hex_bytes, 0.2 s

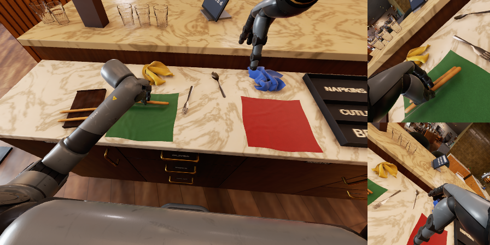R 173 212 370, 0 100 0, 8 0 100, 96, tips 17 -13 122, 29 106 123, 6 107 125, -18 107 121. L -169 485 452, -1 100 -7, -14 -7 -99, 6, tips 17 -34 124, 24 -57 125, 6 -56 125, -13 -53 121. Base. Head 5 56. Camera 529, 0 83 56, 100 0 0

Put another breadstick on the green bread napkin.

8008008008008008000008008008008008008008008008008008008008057FC81D800800800FFF800800800800800800800800800800800800800800800800800
